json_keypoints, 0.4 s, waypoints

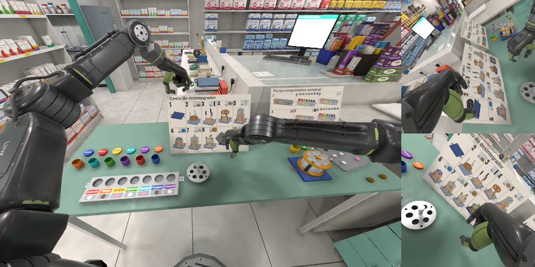R 493 -33 138, 0 0 -100, 92 40 0, 19, tips 15 23 124, 15 71 125, 6 44 74, -10 40 66, -21 39 60. L 604 201 321, 0 -1 -100, -64 77 0, 16, tips 17 -25 107, 17 -69 108, 7 -44 74, -10 -41 66, -21 -39 60. Base. Camera 108 17 555, 74 14 -66, 19 -98 0
{"right": {"points": [493.3, -32.2, 258.1, 474.8, -40.6, 138.2, 511.0, -24.7, 138.0], "thumb": [14.7, 22.8, 124.0], "index": [14.9, 70.9, 124.9], "middle": [6.4, 43.7, 74.1], "ring": [-9.9, 40.3, 65.9], "little": [-21.2, 38.9, 59.6]}, "left": {"points": [603.8, 202.1, 440.9, 591.9, 215.3, 320.9, 615.2, 187.6, 321.0], "thumb": [17.1, -24.9, 106.7], "index": [17.1, -68.7, 108.1], "middle": [6.6, -43.5, 73.7], "ring": [-10.2, -40.6, 66.1], "little": [-21.2, -39.3, 59.6]}, "base": [0.0, 0.0, 0.000]}

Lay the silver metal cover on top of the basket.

{"right": {"points": [450.7, 94.7, 218.6, 432.6, 84.4, 98.7, 467.4, 104.2, 98.5], "thumb": [14.4, 22.9, 124.1], "index": [14.6, 71.1, 124.9], "middle": [6.3, 43.7, 74.2], "ring": [-9.7, 40.4, 66.2], "little": [-21.3, 39.5, 60.0]}, "left": {"points": [603.6, 202.8, 441.0, 591.7, 216.2, 321.0, 615.2, 188.3, 321.1], "thumb": [16.4, -24.8, 106.9], "index": [17.0, -67.9, 108.1], "middle": [6.6, -43.8, 73.2], "ring": [-10.3, -40.2, 65.7], "little": [-20.8, -39.4, 59.7]}}
